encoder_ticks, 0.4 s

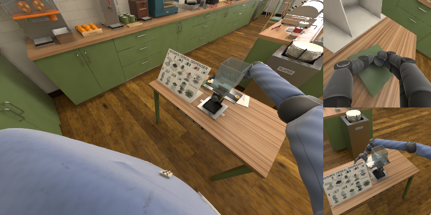R joints 77 4 -84 31 -57 39 101, 1031 168 43, -4 82 -57, 94 23 26, 15, tips 0 -20 175, 15 9 173, -15 25 178. Torso joints 636. Base. Camera 120 42 685, 50 37 -78, 59 -81 0
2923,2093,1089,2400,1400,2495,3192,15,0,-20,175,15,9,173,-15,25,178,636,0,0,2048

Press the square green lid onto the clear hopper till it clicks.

2938,2199,1090,2604,1473,2407,3017,0,0,-5,170,15,7,173,-15,5,171,636,0,0,2048
